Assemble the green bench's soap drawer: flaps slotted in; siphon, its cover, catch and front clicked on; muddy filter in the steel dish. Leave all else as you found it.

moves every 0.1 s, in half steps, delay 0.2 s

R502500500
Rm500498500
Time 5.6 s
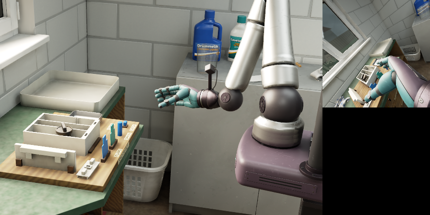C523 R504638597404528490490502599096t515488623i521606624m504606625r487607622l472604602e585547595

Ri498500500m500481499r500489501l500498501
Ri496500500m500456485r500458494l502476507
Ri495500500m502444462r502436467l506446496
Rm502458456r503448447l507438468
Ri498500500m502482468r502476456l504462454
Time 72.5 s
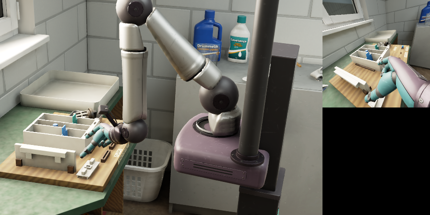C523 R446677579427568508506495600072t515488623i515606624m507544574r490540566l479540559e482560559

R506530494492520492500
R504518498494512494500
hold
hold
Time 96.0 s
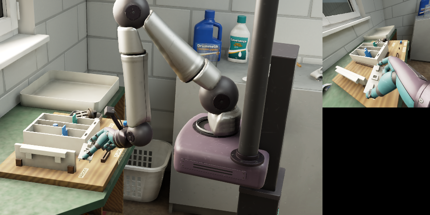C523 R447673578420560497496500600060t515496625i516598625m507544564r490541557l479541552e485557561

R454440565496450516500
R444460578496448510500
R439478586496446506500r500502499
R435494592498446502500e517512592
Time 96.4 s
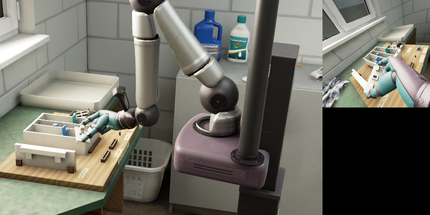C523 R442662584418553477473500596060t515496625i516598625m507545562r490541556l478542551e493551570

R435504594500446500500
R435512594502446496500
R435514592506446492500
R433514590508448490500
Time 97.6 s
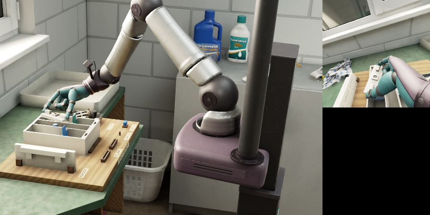C523 R413664621466564431411502546060t515497625i516598625m507545562r490543556l478542551e490566602

R463528539524468491500
R475526525520476493500
R486522514514484496500
R494514506508490498500t504545497
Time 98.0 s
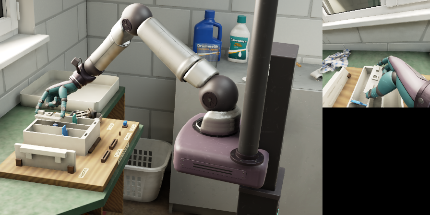C523 R405669630485574435404504526060t515497625i516598625m507545562r490543556l478542551e483577604

hold
R500502500502498500500
hold
hold
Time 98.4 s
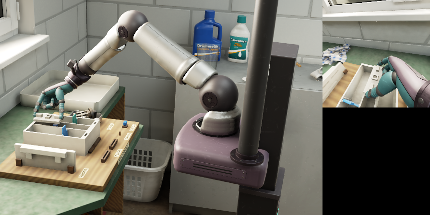C523 R404672632491578438402504519060t516497625i516598625m507545562r490543556l478542551e481581605

hold
hold
R502498498
R502498496
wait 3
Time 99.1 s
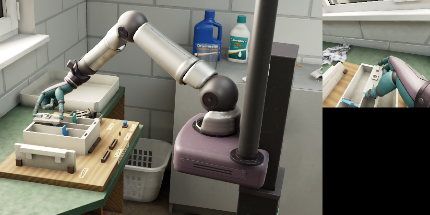C523 R404672632491578438402504519060t517497625i516598625m507545562r490543556l478542551e481581605

hold
R504498500500498500500t501545497
R506500498502496498500
R506502498
R504504496502496498500
R504506498
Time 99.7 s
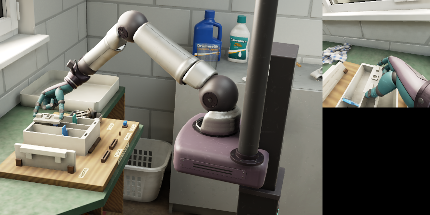C523 R404672631492579439402505518060t516497625i516598625m507545562r490543556l478542551e481581605

R502506498
R502506498
R498504496
R498502496498500502500
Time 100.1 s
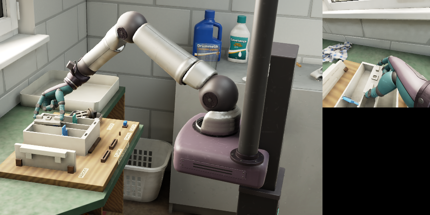C523 R404673631494579439402505517060t516497625i516598625m507545562r490543556l478542551e480582605

R500504498494500506500
R504506502490500508500
R506508504488500510500
R506508504488500508500
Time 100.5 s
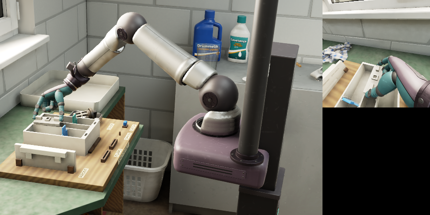C523 R404674631493578438401504517060t516497625i515598625m507545562r490543556l478542551e480583605

R504508504492500506500t500545497
R504508502
hold
hold
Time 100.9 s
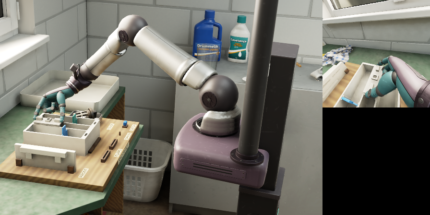C523 R404675631490574434401501516060t516497625i515598625m507545562r490543556l478542551e481585608

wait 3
R502502498
R502506498
R502510498
R502514500
R502518498
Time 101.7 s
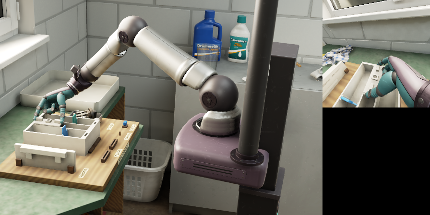C523 R404676631489574433401500516060t515497625i516599625m507545562r490543556l478542551e481586609

R502522498
R502526498
R504530496
R504532496t499547497
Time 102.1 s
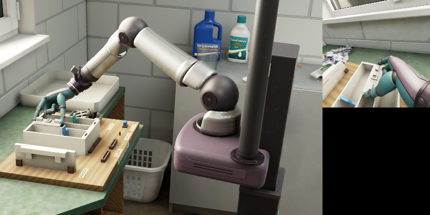C523 R404677632489574433401500516061t518496625i517599626m507545562r490543556l478542551e481587610

R504536494
R504536494
R500500500500500500500
hold
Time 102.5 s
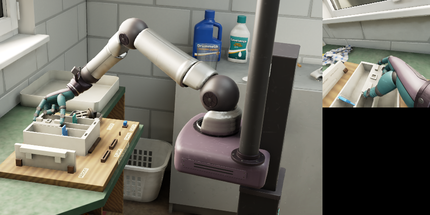C523 R404677632488574433401499516061t522496625i519599626m507545562r490543556l478542551e481589610

hold
hold
hold
hold
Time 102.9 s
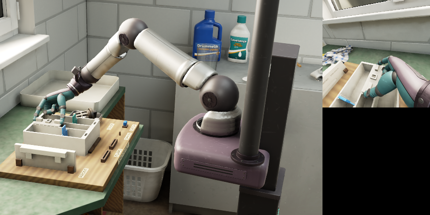C523 R404677632488574433401499516061t520496625i517599625m507545562r490543556l478542551e481588610

R500502500t499538500i501461500
R500498500t500514502i500485502
R500490500t500499500i500501500
R500478498t500498500i499504500
R500470498t500497500i499506499
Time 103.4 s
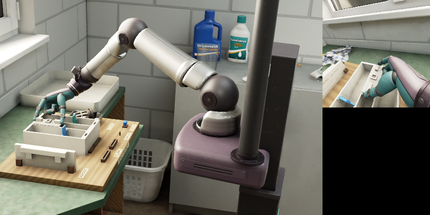C523 R404677632488574433401499516061t520495625i518598626m507545562r490543556l478542551e481588610

R502462498t499496499i499506498m500499505r500499502l500499501
R502472498t497496499i499504499m500499506r500498506l501498505
Rt496497499i498502499m500500506r500498505l500498504
R502492500m500500506r500499507l501498506
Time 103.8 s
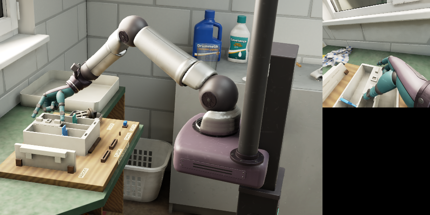C523 R404674632488574433401499516068t520491624i517604625m507545563r490543556l478542551e482585609

R502496500m500500505r500499505
Rt499500500m500499504r500499504l501499504
Rm500500503r500500502
R502496500t499505501i499495501r500500501
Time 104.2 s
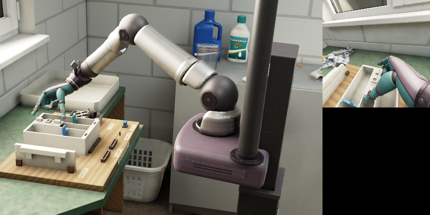C523 R404672632488574433401499516071t516488623i515604624m507544572r490541564l479539557e482584609

R508486502506496504500t500512501i500488501
R514476504512490508500t500512501i500488500
R532468511520482515500t500513500i500493499
R549466519529476519500t500512500i500492499
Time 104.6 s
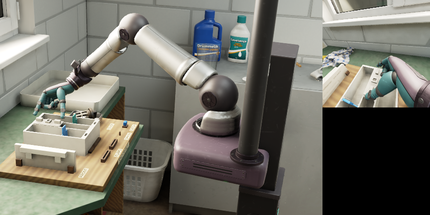C523 R404671632488574434401498515058t515496624i515594627m507544574r490540566l479539559e482584609

R565468526533472523500t500513500i500488500
R573474530535470525500t500513500i500487500
R577480530537470525500t500511500i500490500
R577486532537470525500t500509499i501491499m500500499r500500499
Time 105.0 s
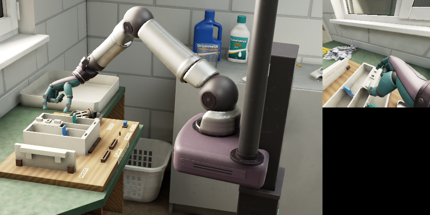C523 R411666636488582444401487502037t515511624i515582625m507544574r490540566l479539559e485578609

R577488530537470525500t500501500i500497500m499500500r499500500
R579490532537468525500t500499500i500498500
R579492532537468525500t501514497i501484497m500499498r500500499l500501499
R581492532537468525500t499500500i499500500m500499500r500500501l500501500
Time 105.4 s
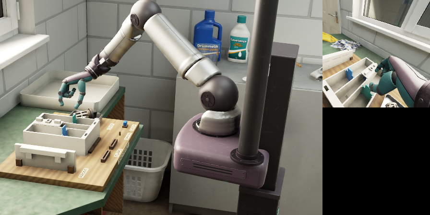C523 R422664641484590459405475483024t515519624i516573625m506544574r490540566l479539559e491573610

R581494532535468525500t499499501i499504501l500500501
R581494532535470525500m500500501r500500501l500500501e543480521
R581494532537470525500
R579494532537470525500i500501500
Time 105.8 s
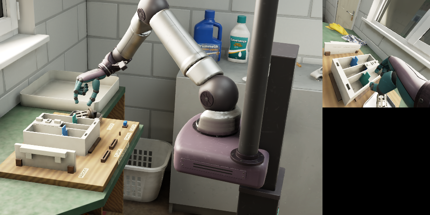C523 R434664647477594474413468462021t515521624i515572625m506543574r490540566l479539560e496569612

R581494532537468525500
R581496532537468525500
R581498532537468525500
R581498532537470525500
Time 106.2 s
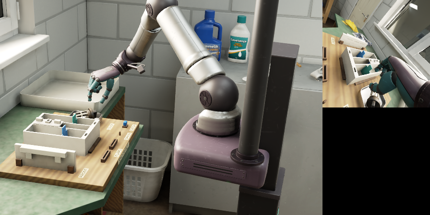C523 R446663653468594488425467442023t515520625i515574626m506543574r490540566l478539560e503566615

R581506532537470525500
R579514532537470525500
R575526530537468525500
R571538528537468525500
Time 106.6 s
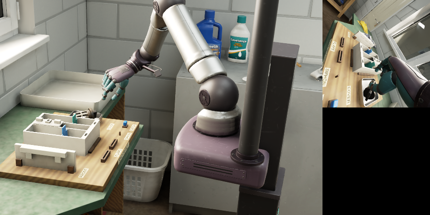C523 R458663658456590500441471425023t515520625i515574626m506543574r490540566l478539560e509564618

R561550524537468525500
R553562520537470525500
R540572513535470525500
R530576509535470525500
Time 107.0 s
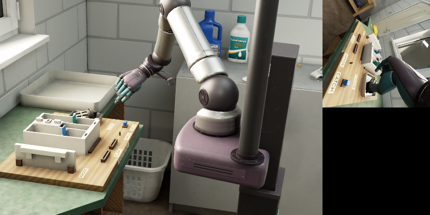C523 R469670663442581509460482410023t515520625i515574626m506543574r490540566l478539560e514568625

R522572505531472521500
R514562502529476519500
R508548500522482515500
R504534498516488512500
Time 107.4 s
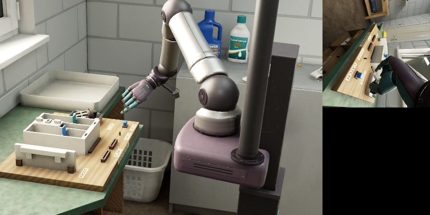C523 R472680665432572513474492404023t515520625i515574626m506543574r490540566l478539560e515574629

R502520498
hold
hold
R502500498
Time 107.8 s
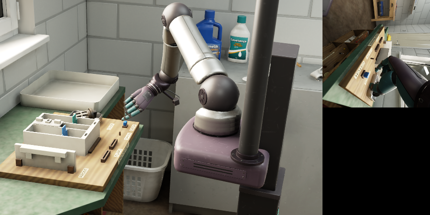C523 R473685665427567514481499402023t515520625i515574626m506543574r490540566l478539560e516578632

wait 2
R502508498t500507500i500494500e506504506
R500518496
R500526496t500507500i500494500
R500530496t500506500i500494500
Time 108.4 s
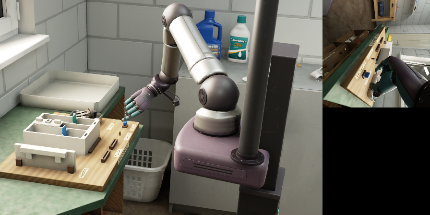C523 R473686665427567514481500402019t515523625i515571626m506543574r490540566l478539560e516579633

R502526498t500506500i500494500
R502520498502500500500t500505500i500493500
Rt500506500i500493500
Ri501493500
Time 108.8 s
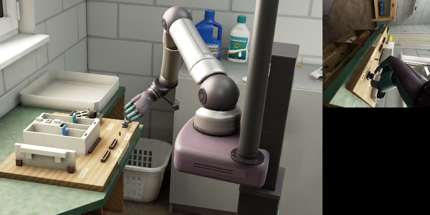C523 R473691665427567514481499402008t515531625i515564626m506543574r490540566l478539560e516582634

Rt502514495i502487495m500500499r500500499l500500499
Rt504526489i505475488m500500497r500500497l501500497
Rt505536482i507467481
Ri507468483m500500497r500500497
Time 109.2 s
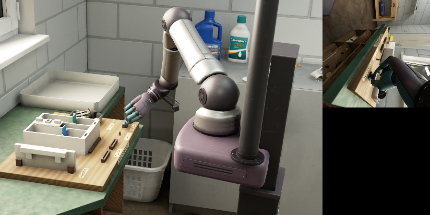C523 R473692665427567514481500402004t514533625i515560626m506543574r490540566l478539559e516583635

Rm500500497r500500497l501500498
Rm500500497l501500498
Rm500500497r500500497l500500498
Rm500500497r500500497l500500498
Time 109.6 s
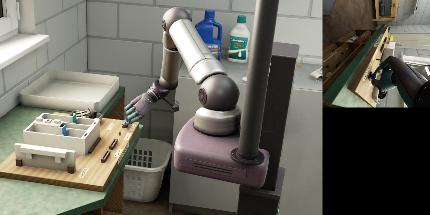C523 R473692665427567514481500402003t514534624i516560625m506543570r490540562l479539556e516583635

hold
R500486498t507534484m500500497r500501497l500501498
R500468498
R494432494502500498500
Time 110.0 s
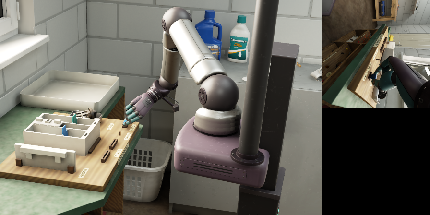C523 R473692665427567514481500402003t513534624i516560625m506544567r490540559l479539554e516583635

R486402488504500494500t508534484m500501498r500501499l500501499
R461384477506498490500
R437384464508498490500
R408406449508500488500r499501499l500501499
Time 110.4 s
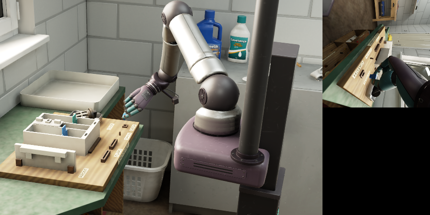C523 R471682665428568515481502402003t513534624i516560625m507544564r490541557l478541552e516577631

R388430439508500488500
R374456432508500488500
R368472428508500490500
R364484426508500490500e450484441
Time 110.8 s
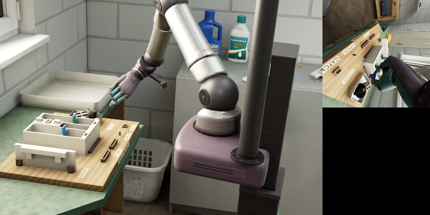C523 R458668657433572518481507402003t514534624i516560625m507545563r490542556l478542551e511564619

R364488426508500490500
R364490426508500490500
R364490426508500490500
R366494426508500490500
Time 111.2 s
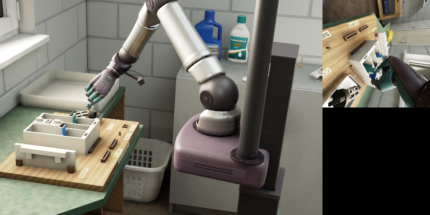C523 R437666647437575521482512402003t514534624i516560625m507545563r490542556l478542551e503560609

R370498428508500490500
R382506436506500490500
R402516445506500492500
R431524462
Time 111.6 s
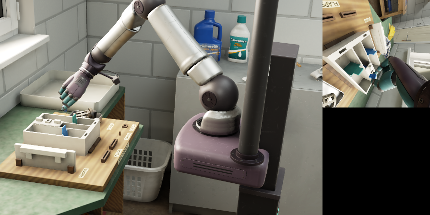C523 R416665636442578523483517403003t515534624i516560625m507545563r490542556l478542551e493562601

R457526475504500496500
R480518489
R492510494
hold
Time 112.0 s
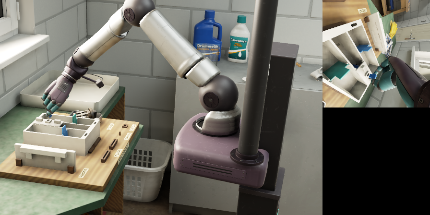C523 R405669630445580525484520403003t515534624i516560625m507545563r490542556l478542551e486566596

hold
hold
R502500500
R502504500502500502500
R500506500504500502500
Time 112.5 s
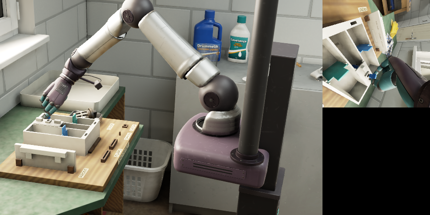C523 R404670630445580526484520403003t515534624i516560625m507545563r490542556l478542551e485568596

R500510500
R500512498
R498510496
R496506496500500502500
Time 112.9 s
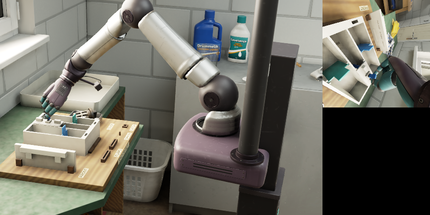C523 R404671630445579527484521404003t515534624i516560625m507545563r490542556l478542551e485568596

R500504498494500508500
R504504500489500518500
R510504504485500524500
R510504504483500529500
